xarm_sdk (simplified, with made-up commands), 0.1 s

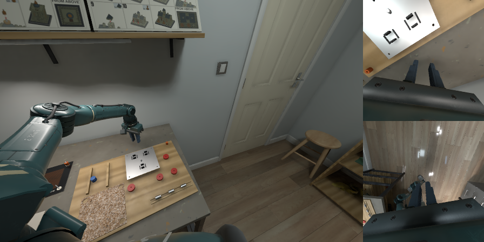R 285 -468 283, 0 -1 -100, -50 -86 1, 12. L 530 472 67, -1 1 -100, 0 100 1, 28. Base. Camera 113 29 592, 77 27 -58, 33 -94 0
right.set_servo_cartesian([285.4, -468.0, 283.0, 179.6, -0.4, -30.2])
right.set_gripper_position(91)
left.set_servo_cartesian([529.7, 472.4, 66.5, 179.7, -0.6, 179.9])
left.set_gripper_position(215)
base.move(0.0, 0.0, 0.0)

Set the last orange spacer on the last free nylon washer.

right.set_servo_cartesian([285.2, -467.5, 283.3, 179.5, -0.4, -30.2])
left.set_servo_cartesian([529.4, 472.9, 66.4, 179.8, -0.5, 179.9])
base.move(10.7, -30.9, -1.8)
